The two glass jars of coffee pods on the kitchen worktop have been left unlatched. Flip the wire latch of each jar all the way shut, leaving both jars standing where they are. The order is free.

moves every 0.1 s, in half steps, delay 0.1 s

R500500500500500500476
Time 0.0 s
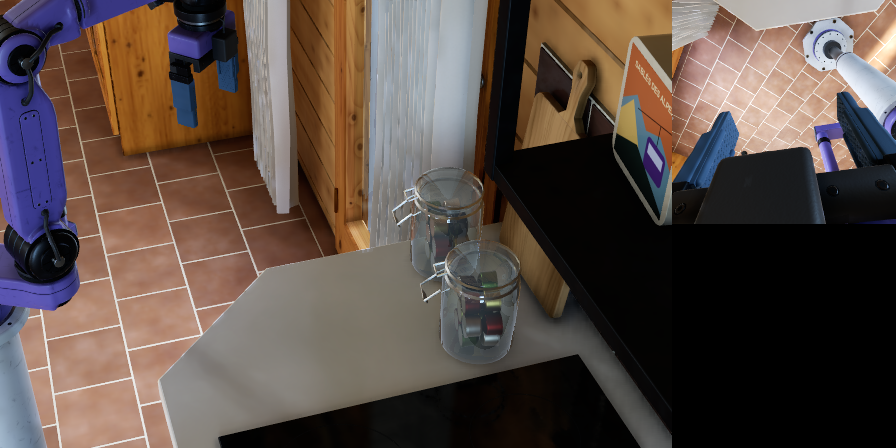C538 R457714585500600500453500412094e405667543

R515514505499496492500
R537536510497488477500
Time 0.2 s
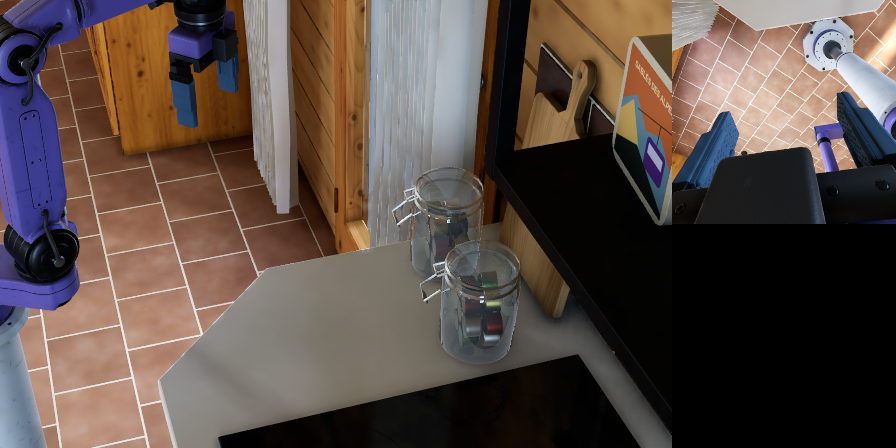C538 R458715585502600500454501411094e405667543

R549548512495484467500
R553550512494484466500
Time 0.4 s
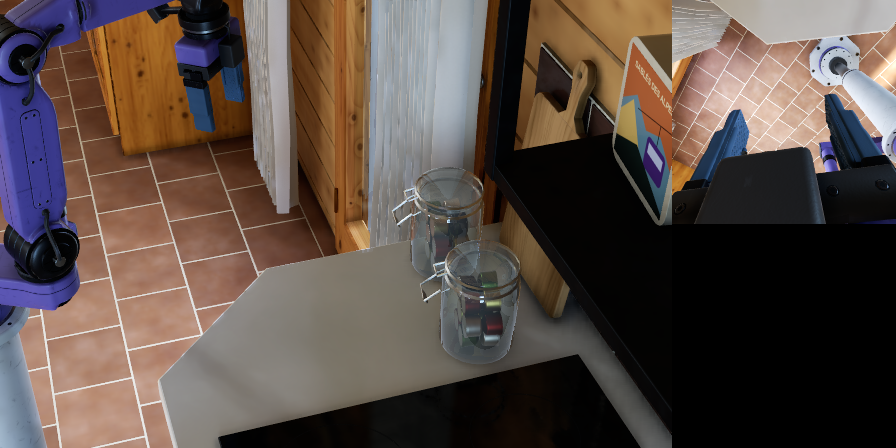C538 R464720586515599498460504408070e405667543

R556550513496484465500
R554550514496482465500
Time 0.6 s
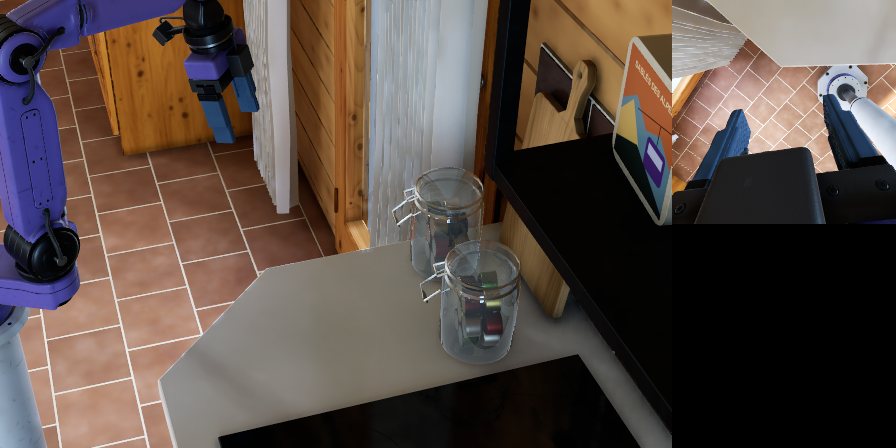C538 R470726588528596498467507406070e405667543

R554550514494482466500
R554550514494484466500
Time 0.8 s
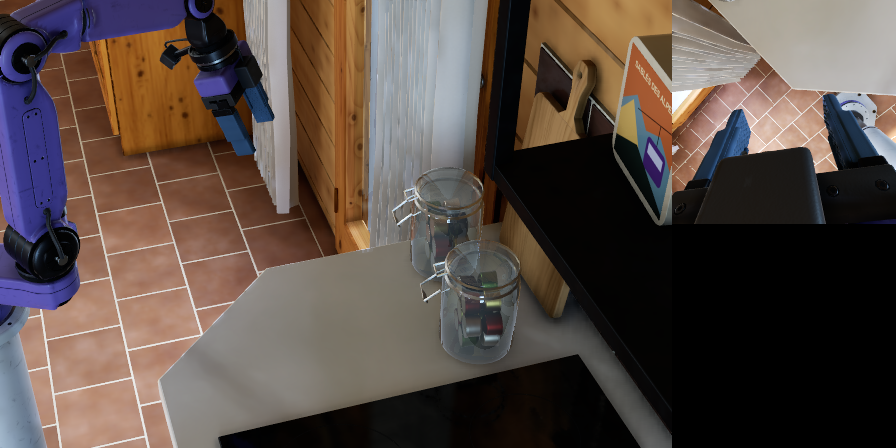C538 R476732590540592498474509404070e406667544

R554548514496484465500
R555548512496484465500
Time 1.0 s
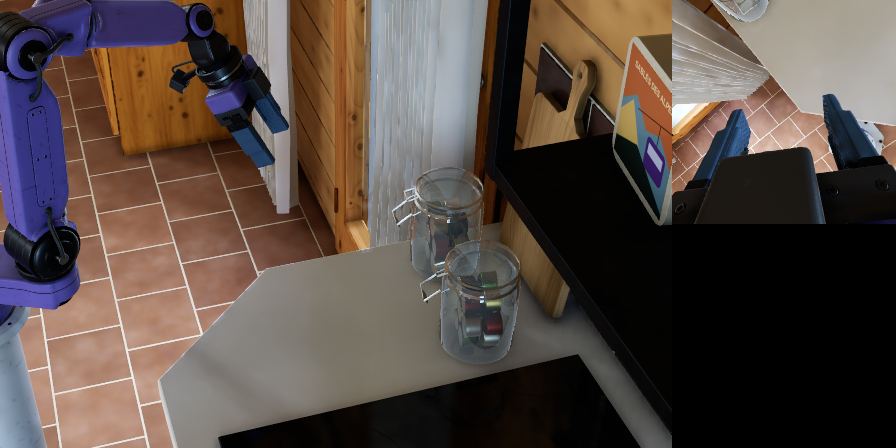C538 R482737591552585499482510402070e407667546

R550546511496484465500
R546542511496486469500
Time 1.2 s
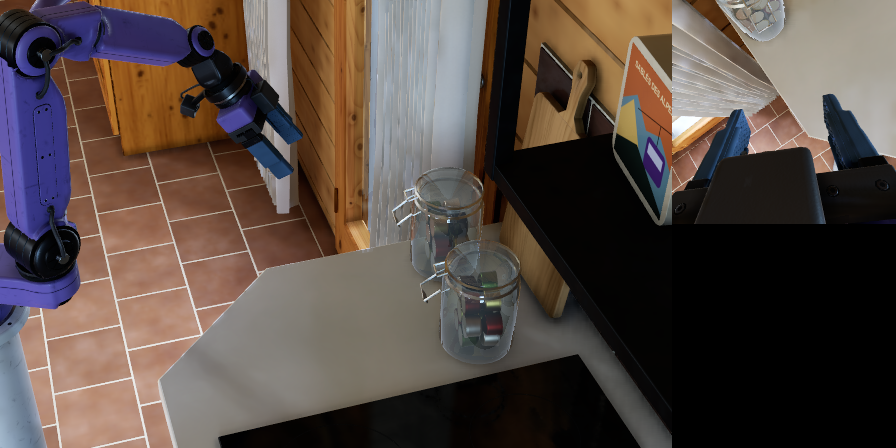C538 R488743592563578501489510401070e410668549

R544540512495488474500
R543540510495488474500e542516523
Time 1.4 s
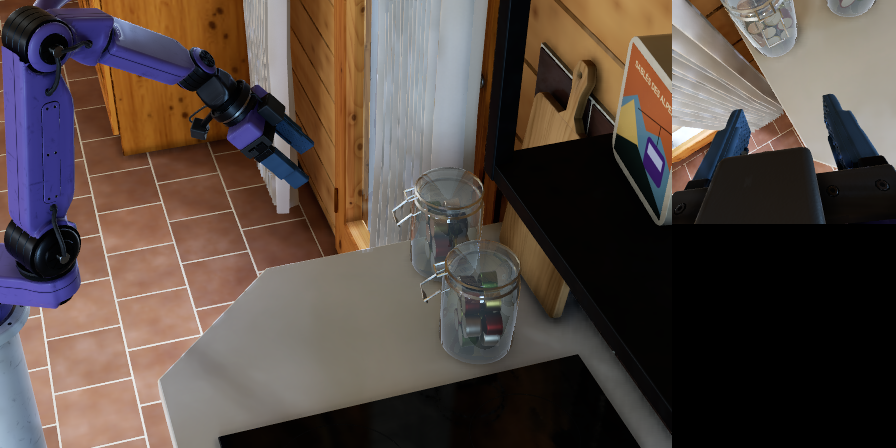C538 R493747594570571503495509401070e413669552

R541538509497486473500e544526516
R545538509496486471500e543534519
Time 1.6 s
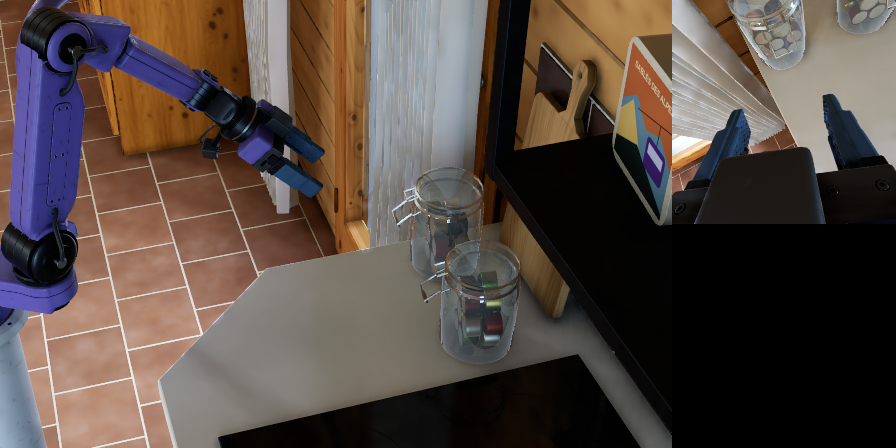C538 R497752595577563506501507400070e418671554

R550542511496486469500e548546525
R549542514497484467500
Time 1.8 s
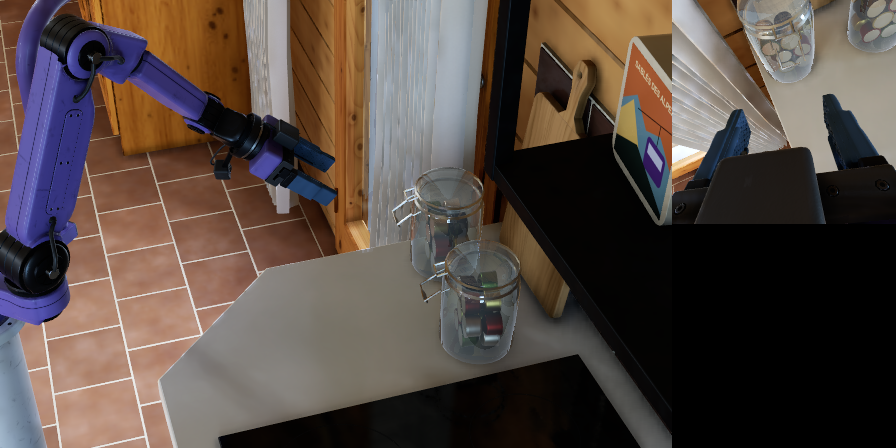C538 R503757596583554508507505400070e424676557

R546538511496482465500
R534528509496484471500
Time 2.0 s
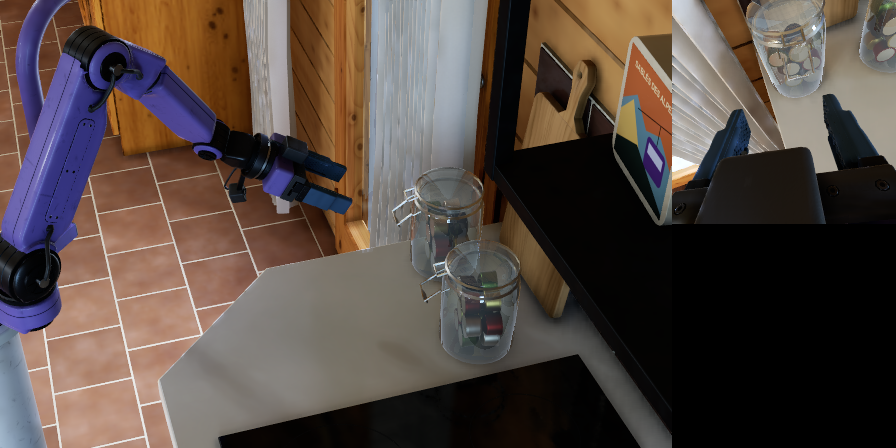C538 R508761597589543513514502401070e429682561

R516512506498492486500
hold
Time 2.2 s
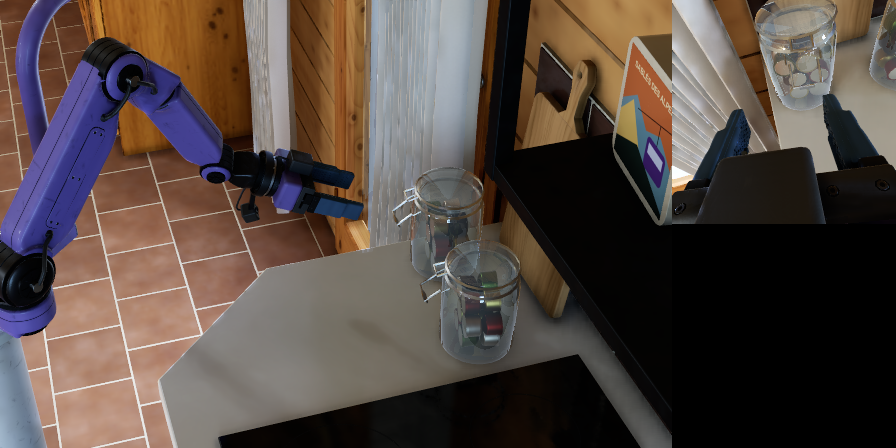C538 R510763598591538516518500402070e431686562

hold
hold
R530506483502500488500
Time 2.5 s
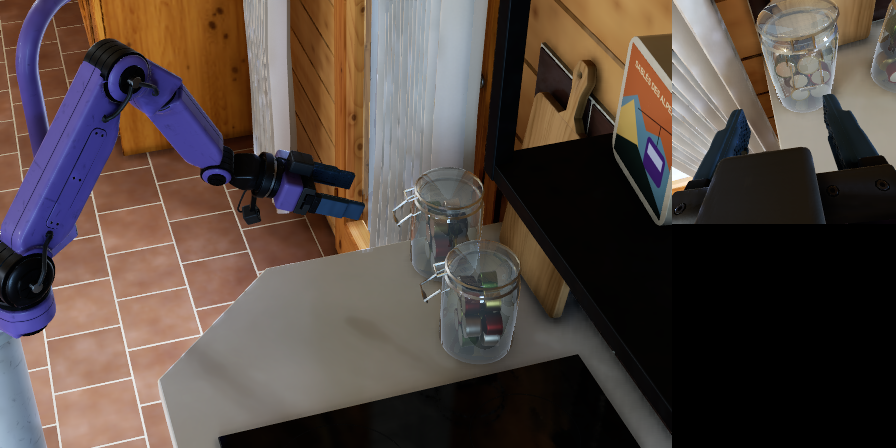C538 R510763598591538516518500402070e431685562

R560514468504500479500
R572520474505500476500
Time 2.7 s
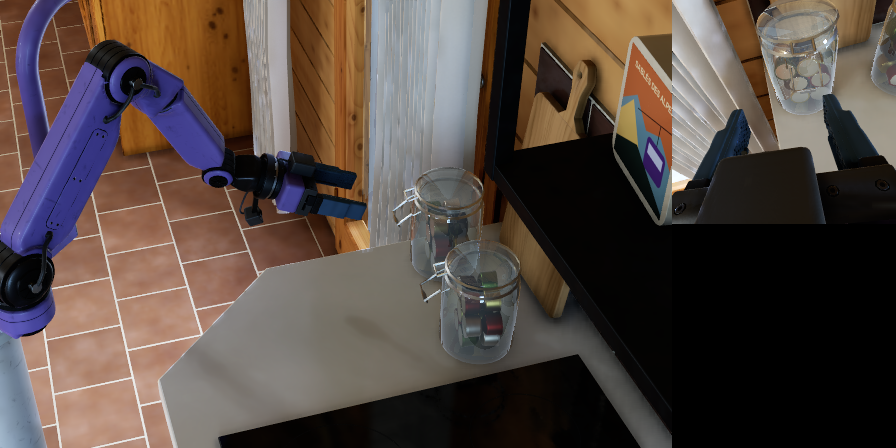C538 R514764595593532517518500402070e436690561

R571520489504500474485
R556516498504500474500
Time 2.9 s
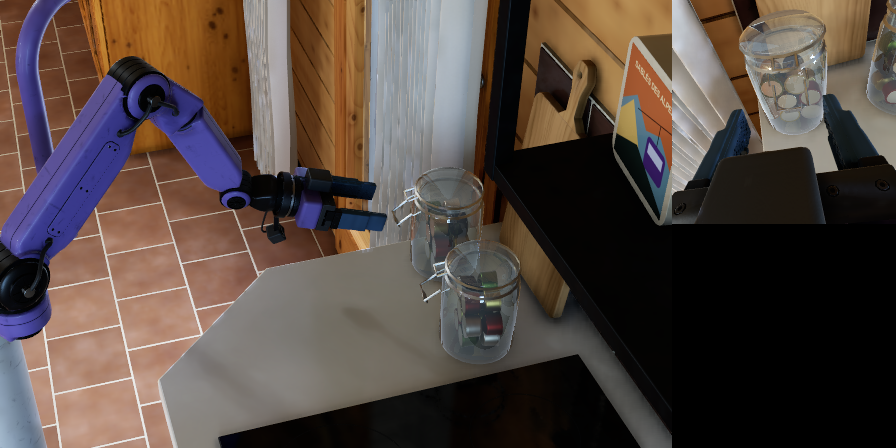C538 R522766593596523517518500402070e442697562

R536510502505500476500
R517504504505498485500
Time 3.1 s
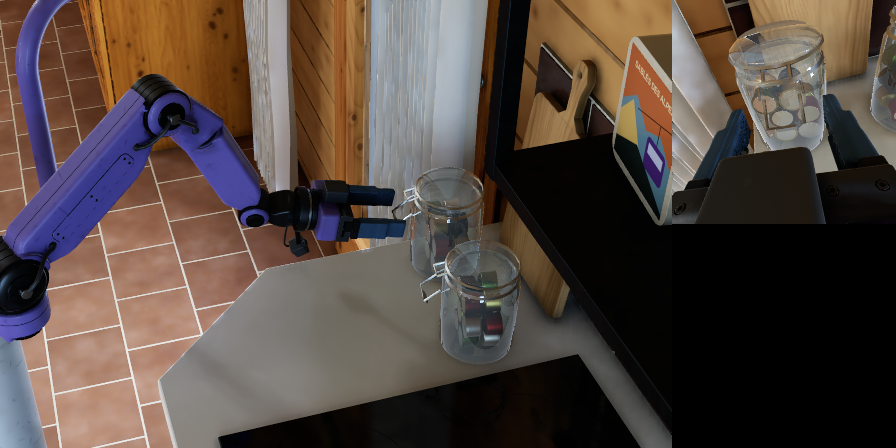C538 R528768593598513518518500402070e446703563

hold
R500498500500500500500
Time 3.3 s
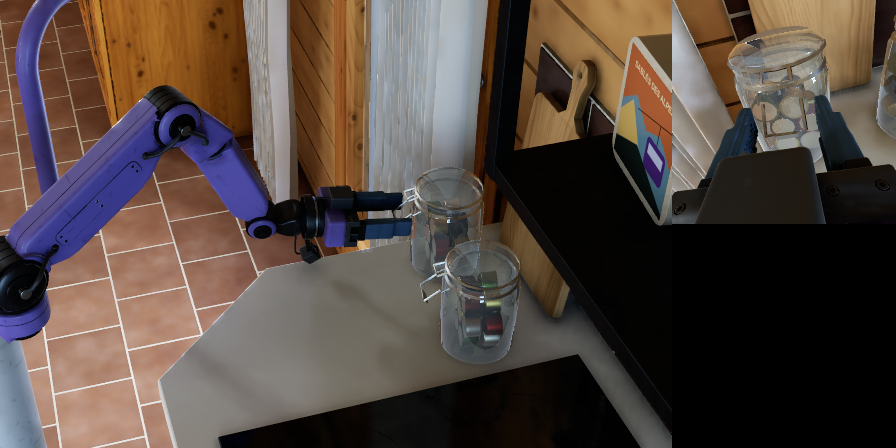C538 R529768594598509518518501402055e447705563

R498500501498500501472
hold
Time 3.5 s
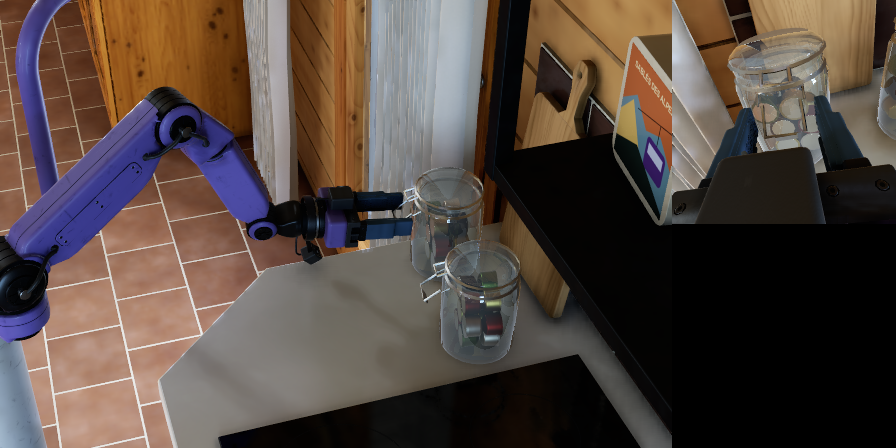C538 R529768594598509518518500402041e446704563

R500500500500500500500
hold
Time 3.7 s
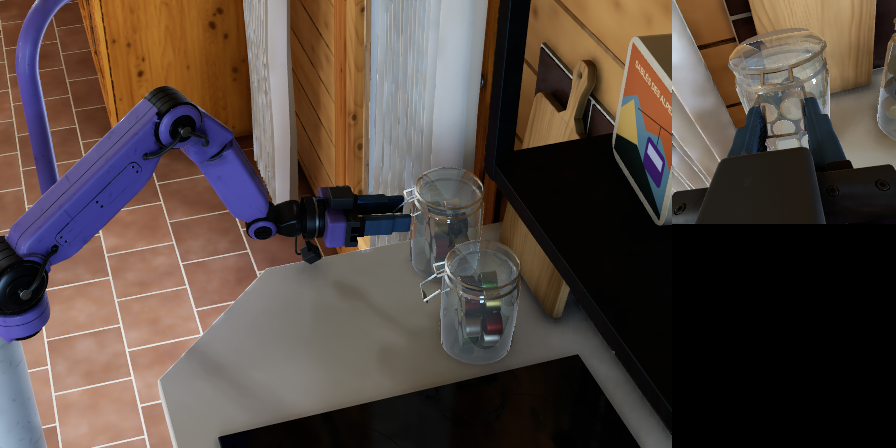C538 R529768594598509518518500402038e447704563

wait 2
R498500501496502517500
R497498499492502534500
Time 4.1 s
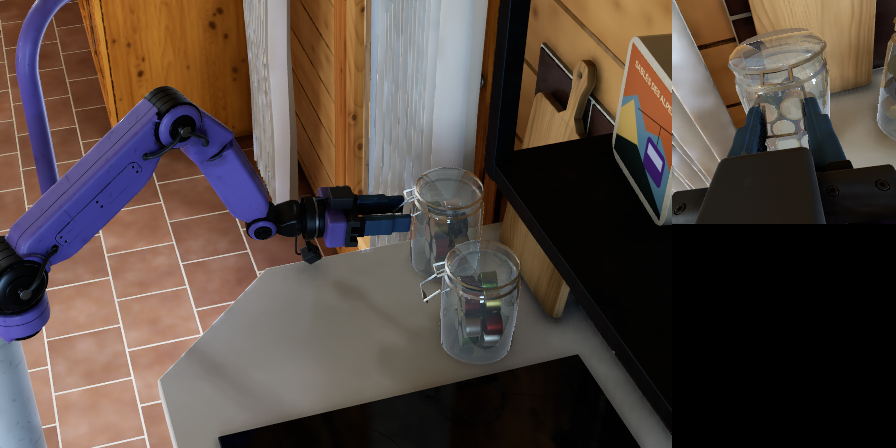C538 R529768594597514518518500402038e446702563

R497498499492500538500
R497498497491500536500
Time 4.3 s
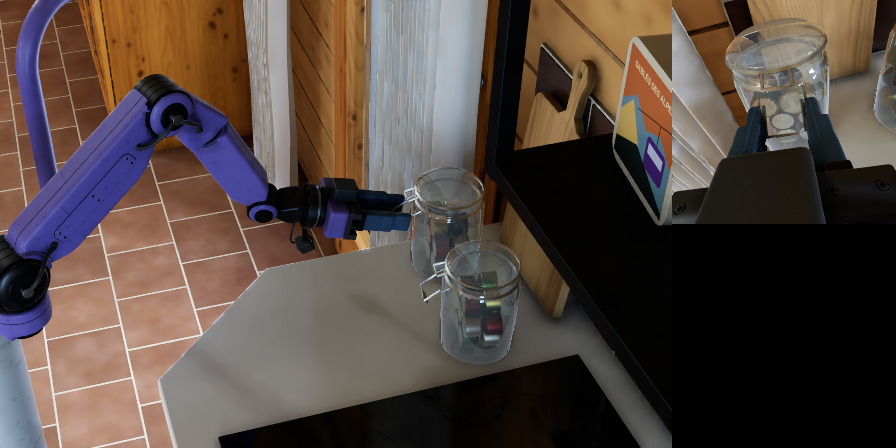C538 R529768594594529517518500402038e443696561

R495498498492500538500
R497498497492500538500
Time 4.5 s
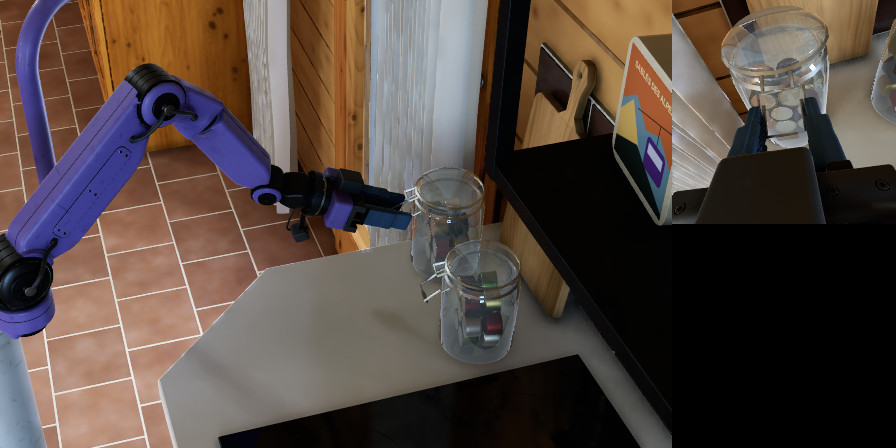C538 R528768593589543516518500402038e442691559

R497498499493500535500
R497498499494500533500
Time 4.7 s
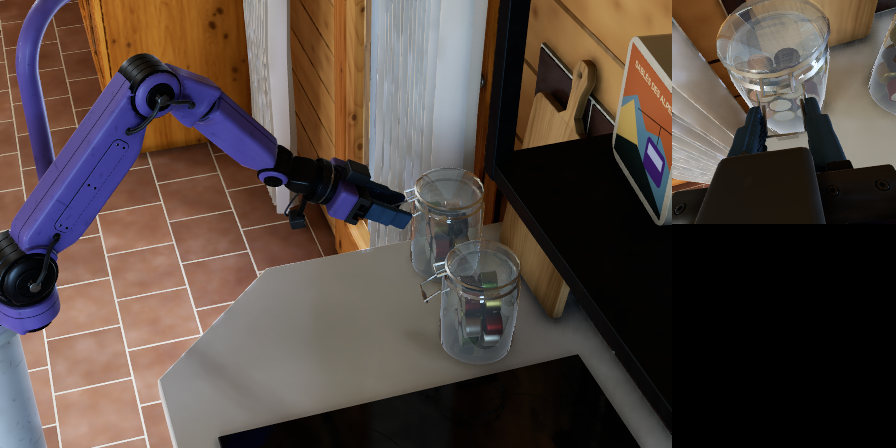C538 R528767593582555515518500402038e442688559

R497498499494502526500
R498498501497500519500
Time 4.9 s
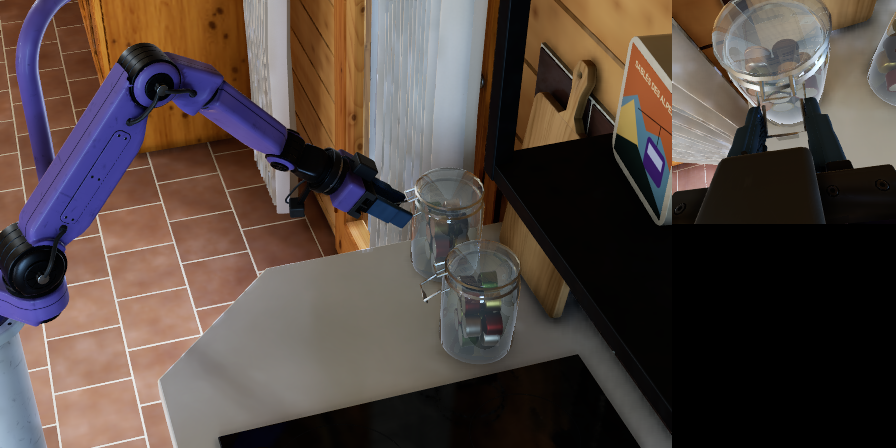C538 R528767593575564513518500402038e442684560

R500500500497500514500
R500498500497500514500e501490513
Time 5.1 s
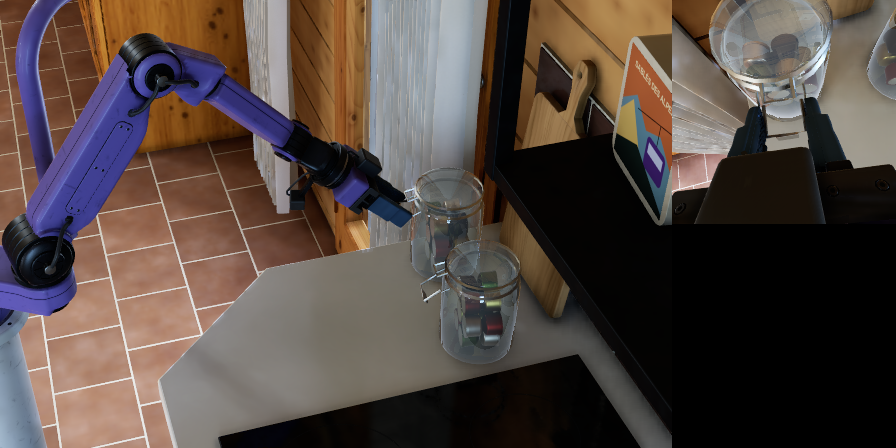C538 R528767593572568513518500402038e442683562

R500500500497500514500
R500498500497500512500
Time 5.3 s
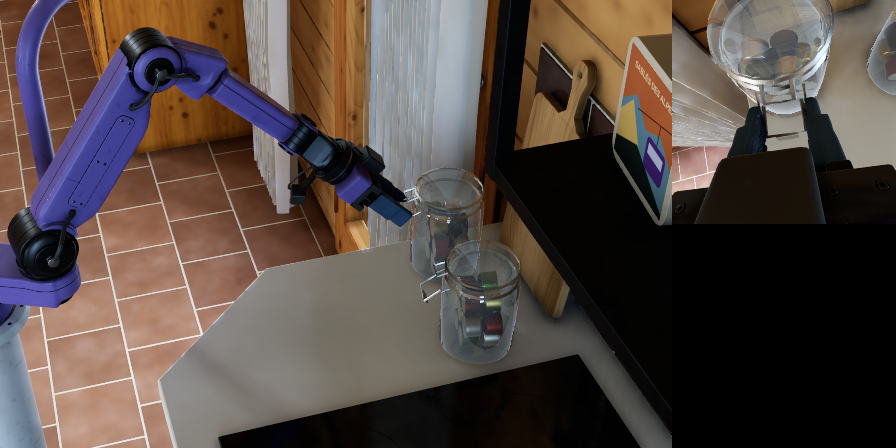C538 R528767593568572512518500402038e443682564

R499498498498500512500
R499498498498500510500
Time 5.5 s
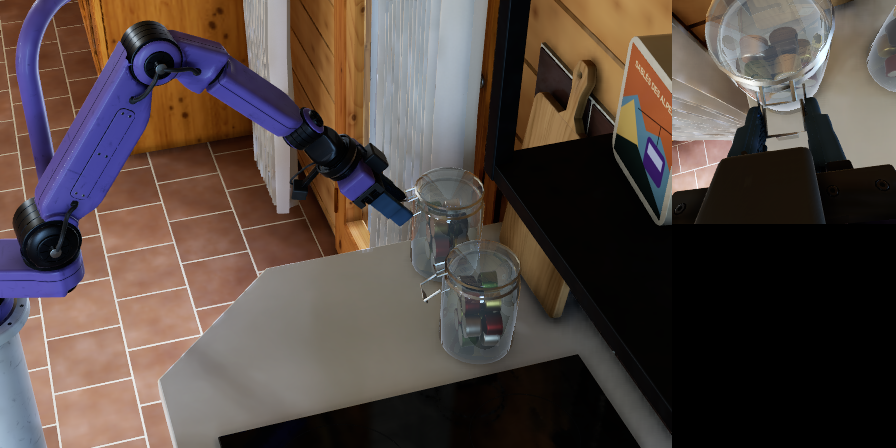C538 R527767593565575512518500402038e443681566

R502498499498500510500
R499500498498500512500
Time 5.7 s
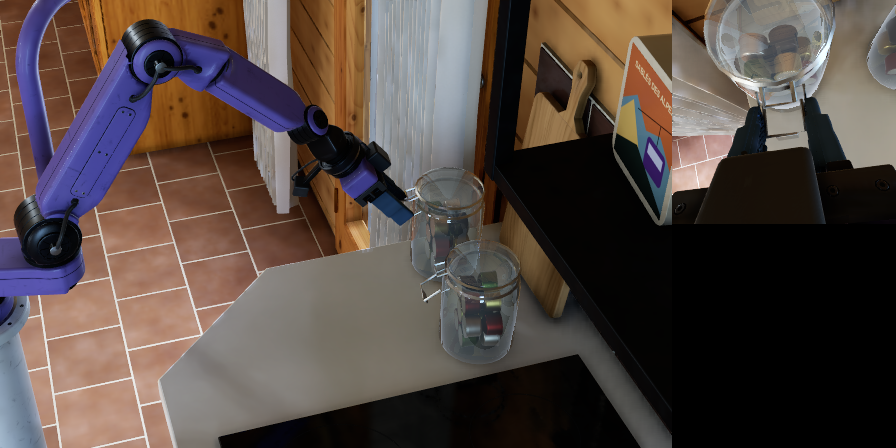C538 R528766593562578511518500402038e443681566

R499500498498500512500
R500498500497500512500
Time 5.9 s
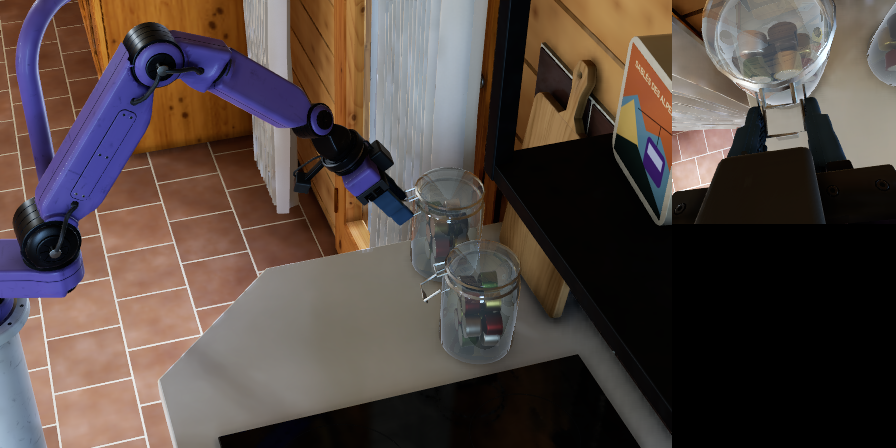C538 R528766593559580511518500402038e443682565

R500500500497500514500
R499498498496500521500
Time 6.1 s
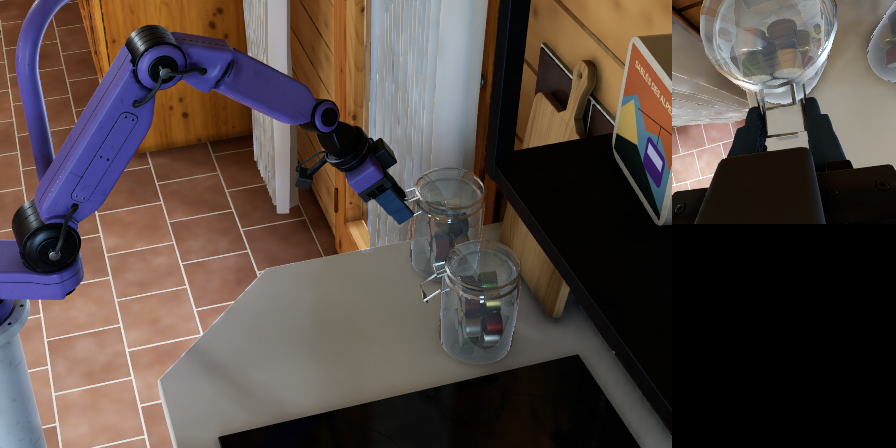C538 R527766593554583510518500402038e444683564

R500498500492500534500
R500496500492500538500
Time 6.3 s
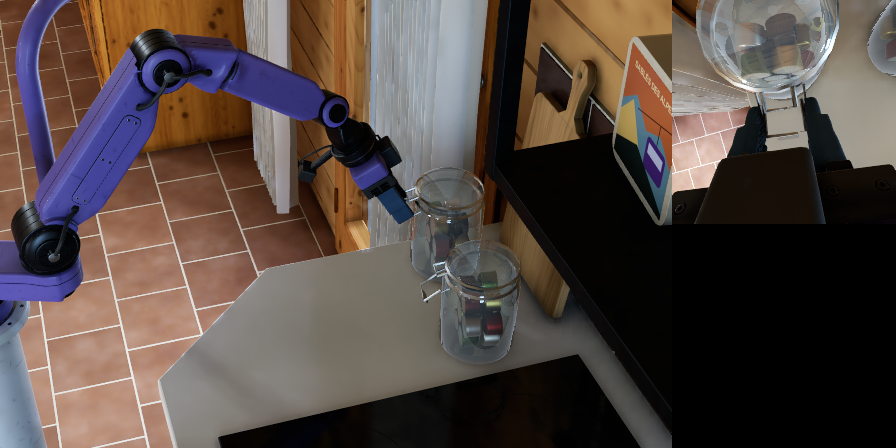C538 R527766593544590508518500402038e447685564

R500498500493500535500
R501498502496500521500
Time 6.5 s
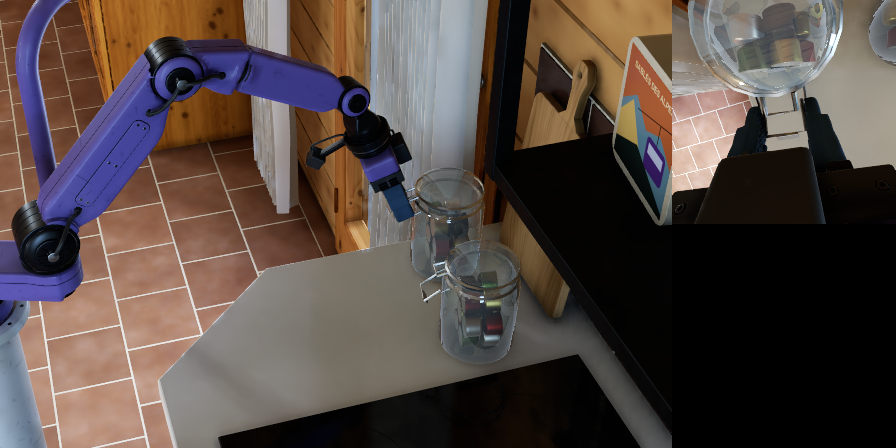C538 R527765593531595506518500402038e451689566

R501500502499500507512
hold
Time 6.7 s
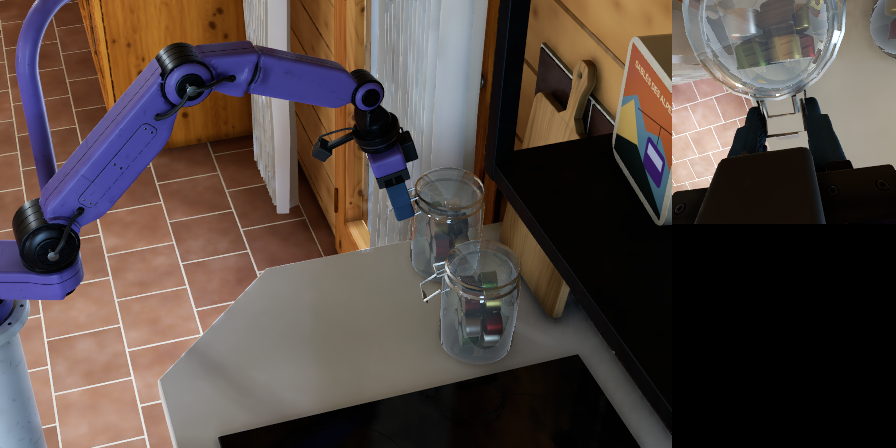C538 R527765593528596505518500402038e452690566

hold
hold
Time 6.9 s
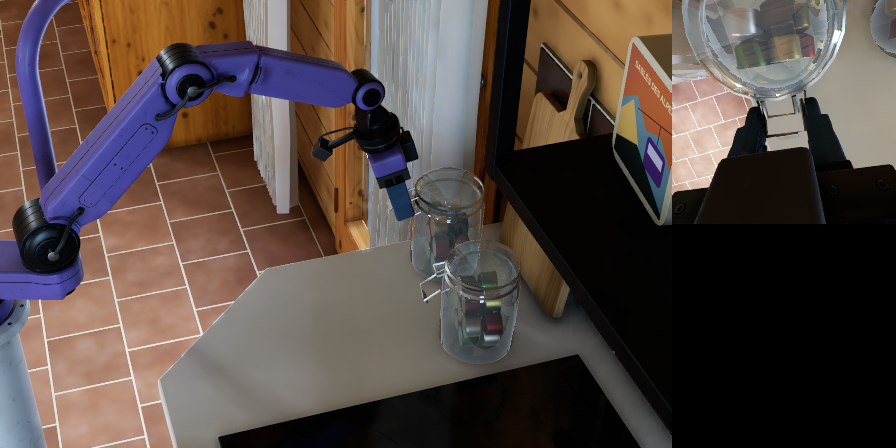C538 R527765593528596505518500402038e452690566

hold
hold
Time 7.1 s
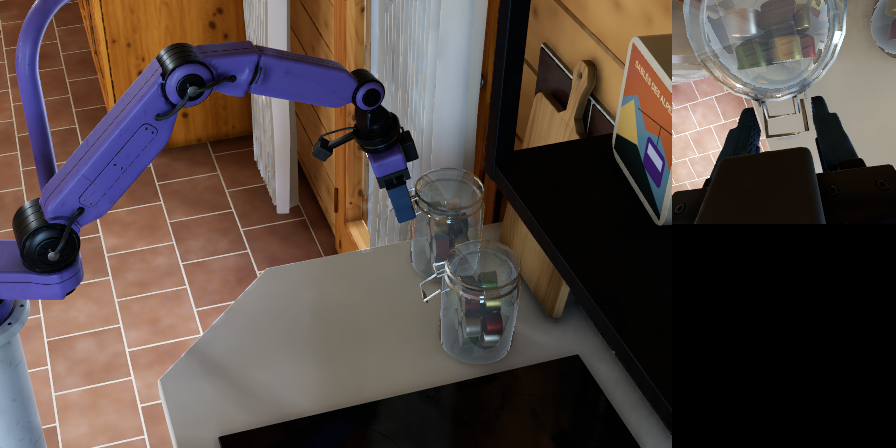C538 R527765594528596505518500402050e452690566

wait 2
R500500500502500484500
R502502499506502469500
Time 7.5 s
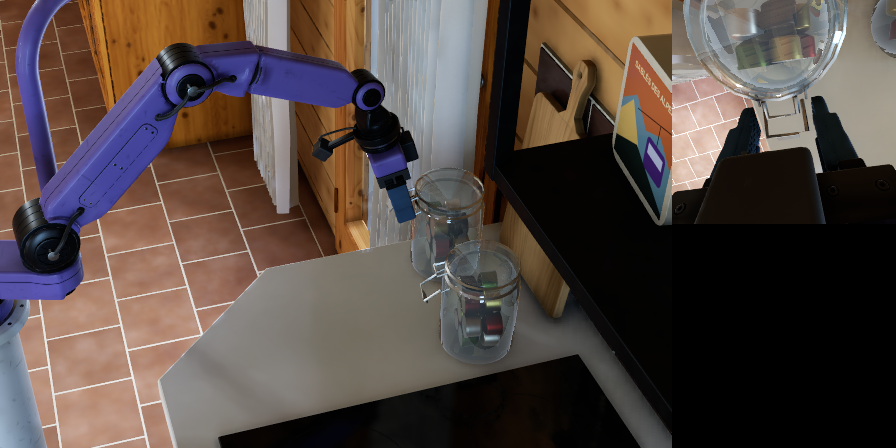C538 R528765594529595505518500402050e451688566

R502500499507502465500
R504500498505500465500
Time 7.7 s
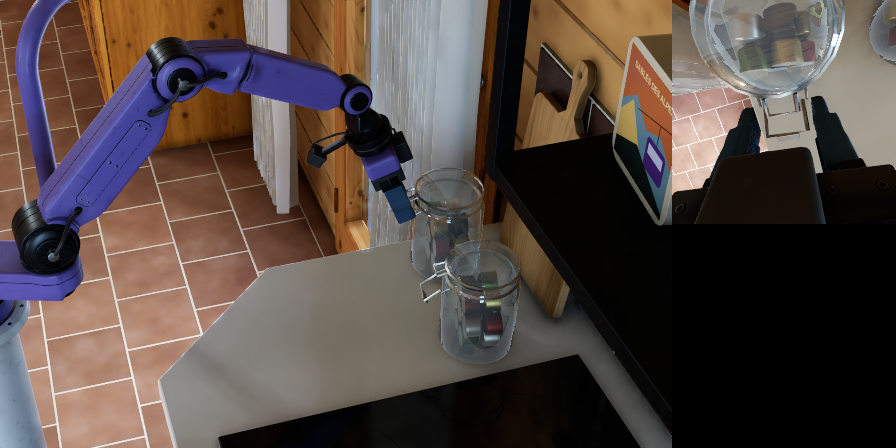C538 R528766593542591507517500401050e447685564

R501500502505498472500
R501500502504500479500
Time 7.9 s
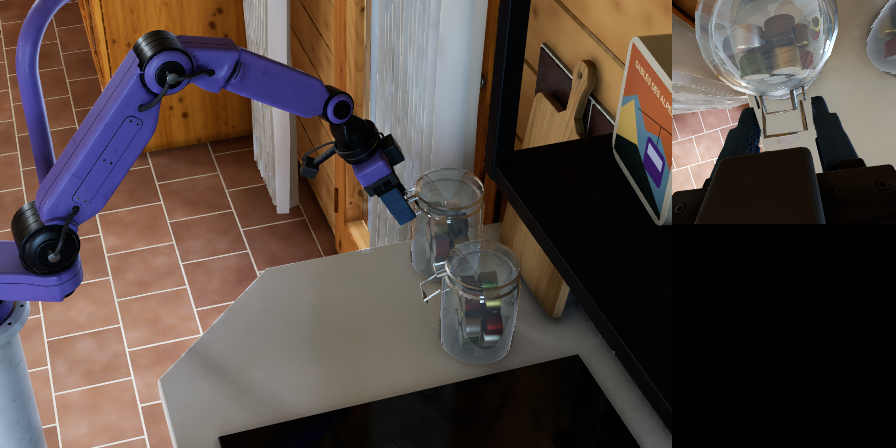C538 R528766593553584509518499402050e444683564

R502498499504500483500
R502498499502500484500e489490515
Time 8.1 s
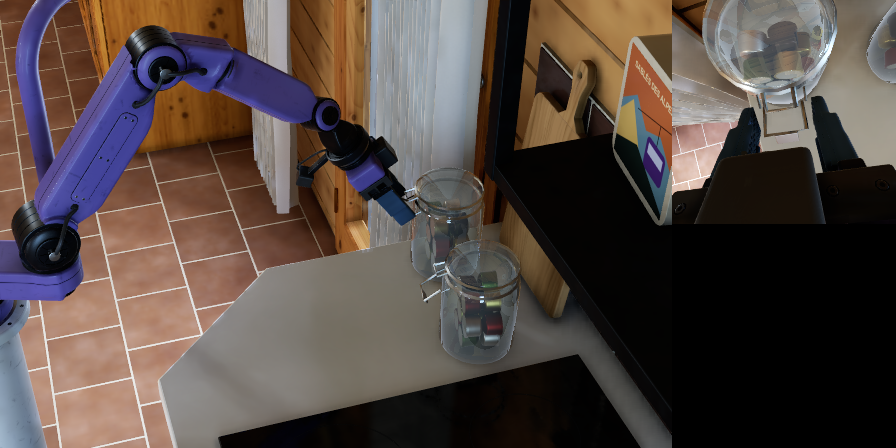C538 R528766593559580510518500402050e443682565

R501500497503502486500
R500500500502500488500
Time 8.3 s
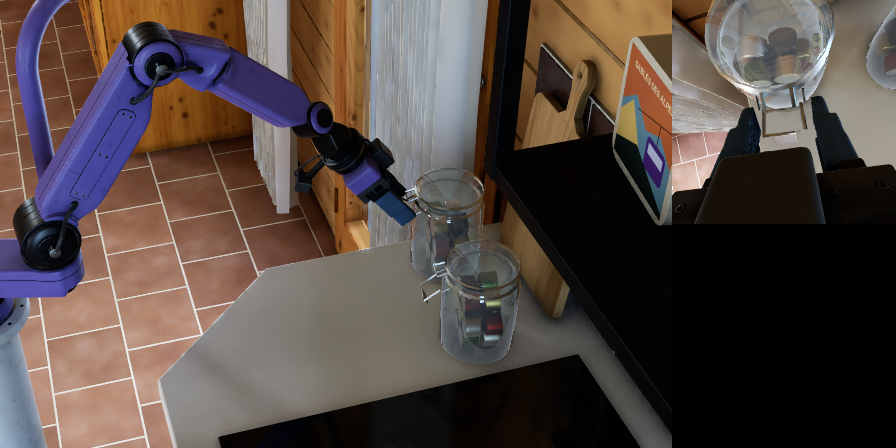C538 R528765594564576511518500402050e442681567

R502500499501500491500
R500502500501500493500
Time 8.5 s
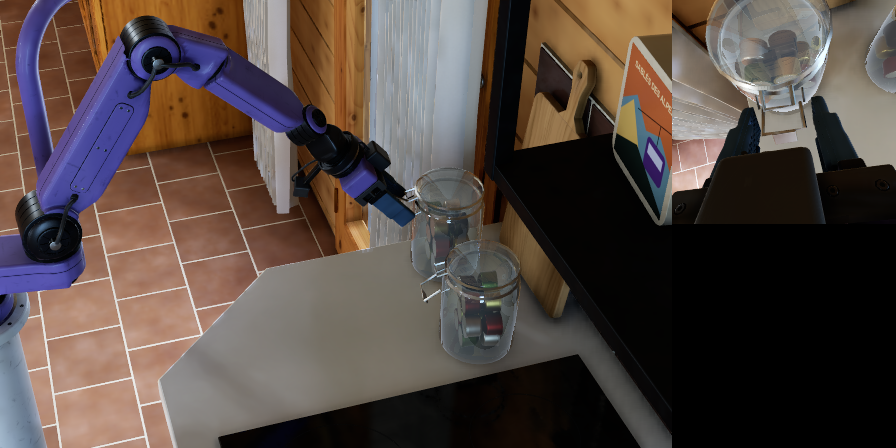C538 R528765593567574512518499402050e442680568

R499502498501500493500e500500496
R500500500501500493500e500500496
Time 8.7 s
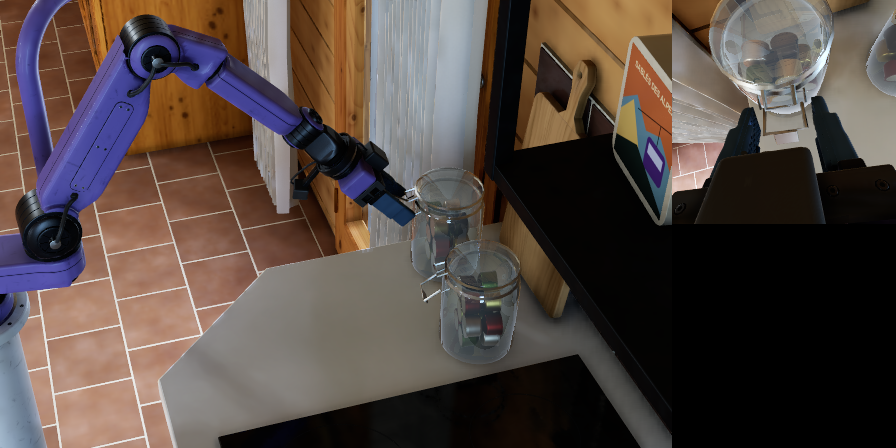C538 R528766593569572512518500402050e442680567

R501498502502500490500e501502491
R502500499502502490500
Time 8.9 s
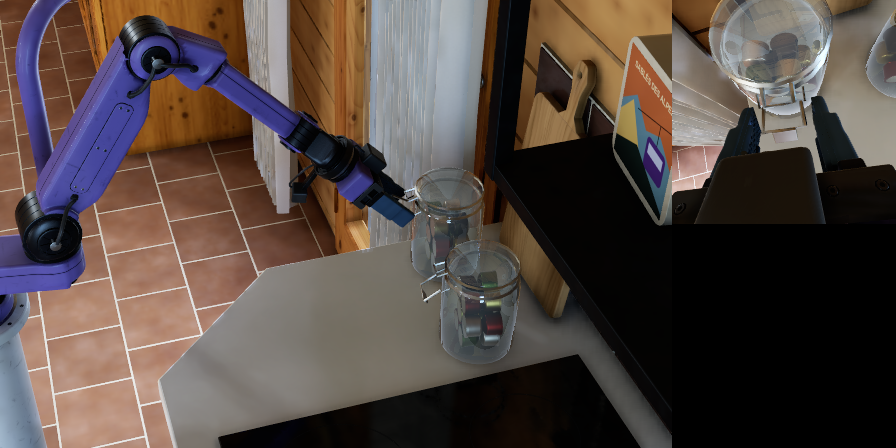C538 R528766593571570513518499402050e442681566

R502500499502500490500
R502500499503500481500
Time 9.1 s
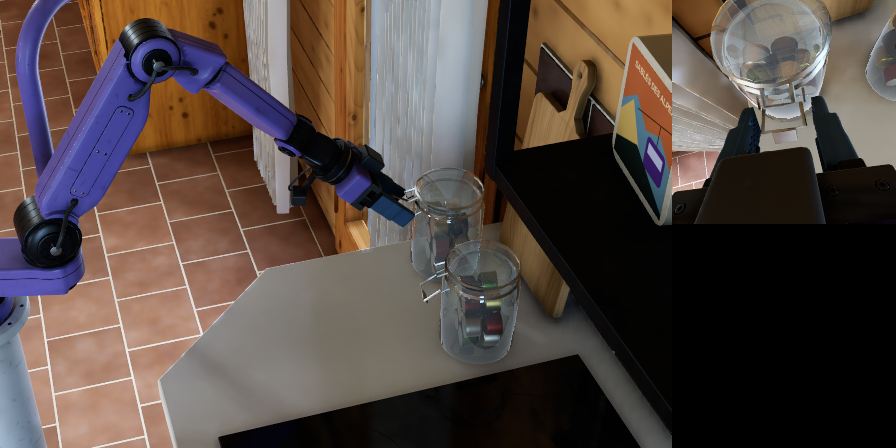C538 R528766593573567513518500402050e442681565

R502500499505500472500
R502500504506500469500
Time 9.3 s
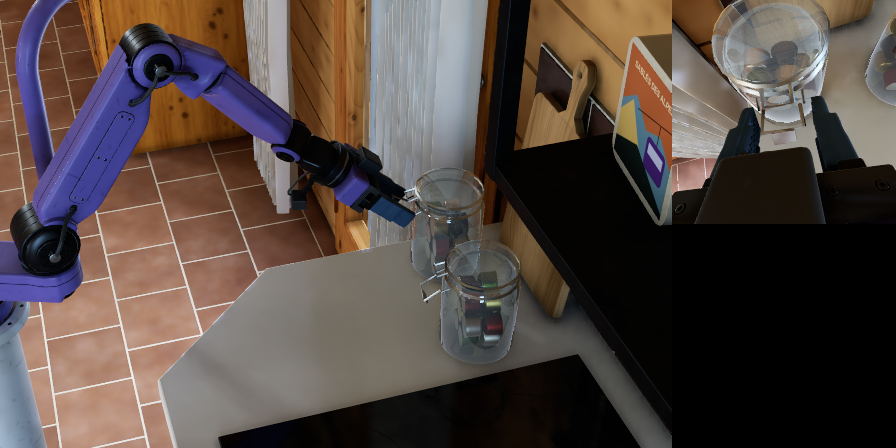C538 R528766593579560513517499402050e443683563

R502500504508500466500
R503498503509500464500e508536499
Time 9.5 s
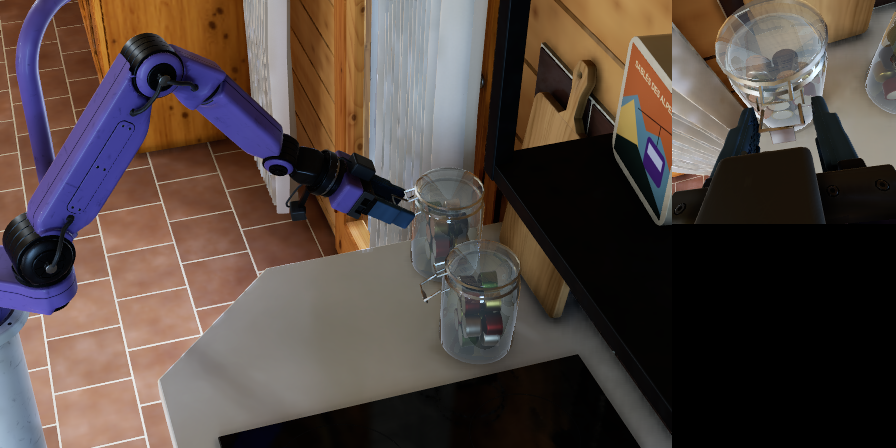C538 R529766593586550515517499402050e443686563

R503500501507500465500e511544500
R502500499506500463500
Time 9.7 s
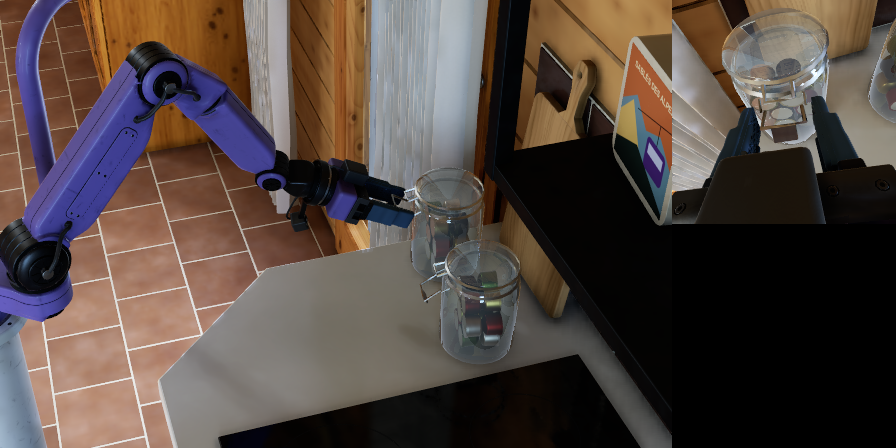C538 R529766593592537516517500401050e444691563

R501500502507498465500
R500500500505498476500
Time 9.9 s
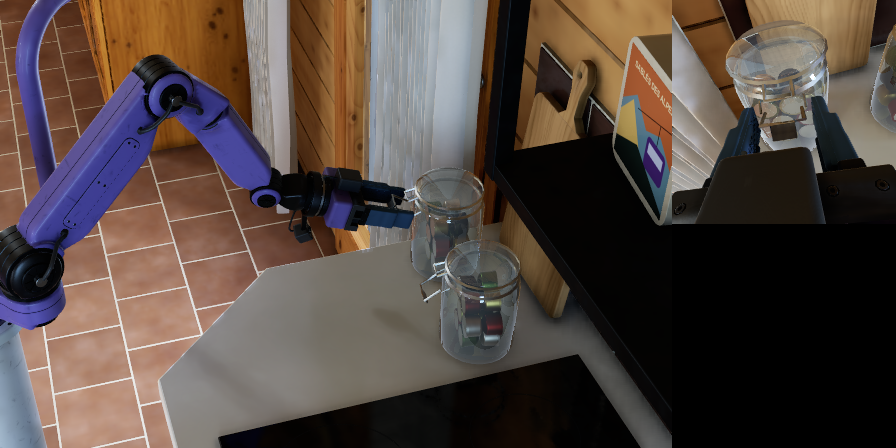C538 R529766593596523517518500402050e447696564

R500498500502500488500
R500498500
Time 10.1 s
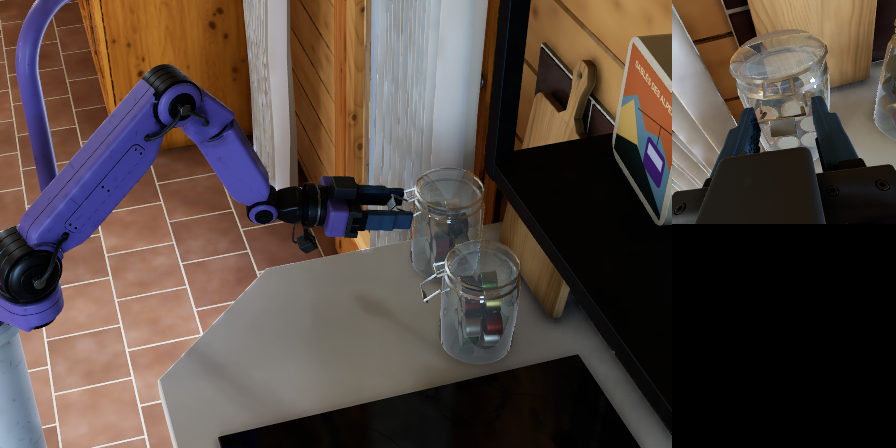C538 R529766594597515518518500402050e447698565

R500500500500500500477
R500500500
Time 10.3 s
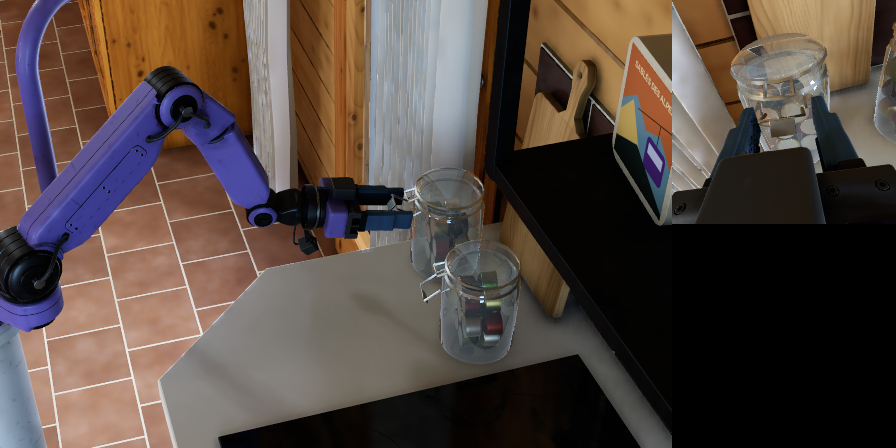C538 R529765594597515518518500402050e447698565

hold
hold
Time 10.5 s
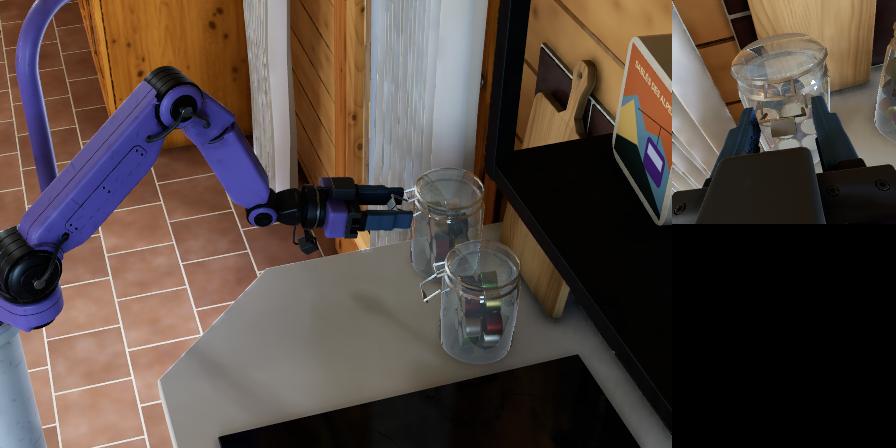C538 R529765594597515518518500402045e447698565

hold
hold
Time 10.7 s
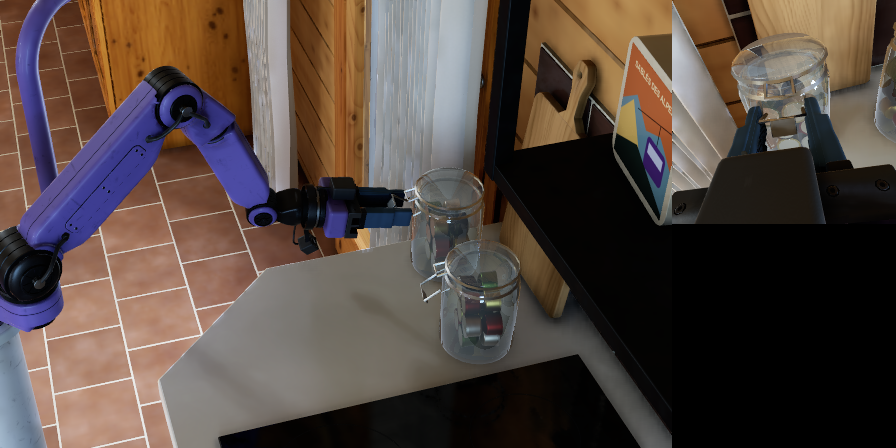C538 R529765594597515518518500402038e447698565

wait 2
Re491508489
Re484514483
